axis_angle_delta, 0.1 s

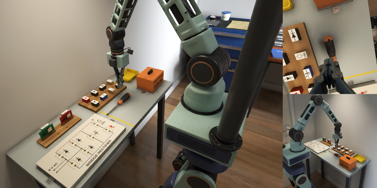R 482 -82 119, 1 3 -100, -100 -1 -1, 0. Base. Camera -75 551 655, 45 -67 -59, -85 -53 -4

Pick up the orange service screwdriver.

position: 0.0 -0.1 -0.1; rotation: 1.00 -0.04 0.04 0.6; gripper: 0.0
base: 0.0 0.0 0.0
